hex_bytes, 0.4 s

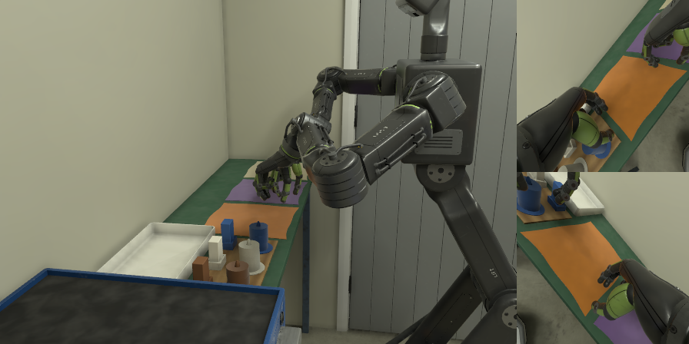R 79 469 1399, 1 100 0, -99 1 -13, 36, tips 15 21 125, 24 72 126, 6 72 125, -10 40 66, -22 39 59. L 34 413 1194, 0 100 0, 85 0 -53, 37, tips 15 -21 125, 24 -73 125, 6 -73 125, -10 -40 66, -21 -39 60. Base. Camera 532, -1 28 96, 100 2 0

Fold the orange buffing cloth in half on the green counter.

8008018AC800800800A0A80080080080080080080080080080080080080080080086E7A2AF28127F981A9F1800800800800800800800800800800800800800800800800800800
